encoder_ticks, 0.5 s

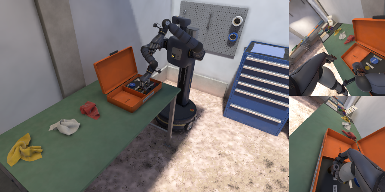R joints 93 -5 -93 58 58 -75 78, 669 97 885, 4 5 -100, 99 -16 3, 17, tips 15 30 124, 24 62 125, 6 61 125, -10 43 56, -22 42 51. L joints 123 24 -79 68 83 -98 44, 598 129 1217, 0 0 -100, -100 0 0, 96, tips 15 12 123, 21 -106 124, 4 -106 125, -13 -107 122, -28 -104 102. Torso joints 567. Base. Camera 1666 1096 1803, -57 -58 -58, -71 70 1
3105,1994,987,2710,2703,1194,2939,17,15,30,124,24,62,125,6,61,125,-10,43,56,-22,42,51,3448,2321,1152,2826,2993,937,2545,96,15,12,123,21,-106,124,4,-106,125,-13,-107,122,-28,-104,102,567,0,0,2048

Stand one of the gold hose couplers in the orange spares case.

3095,1995,983,2713,2694,1200,2945,2,15,42,121,23,57,124,6,53,122,-10,43,56,-21,42,51,3448,2321,1152,2827,2993,937,2545,96,15,12,123,21,-106,124,4,-106,125,-13,-107,122,-28,-104,102,567,0,0,2048
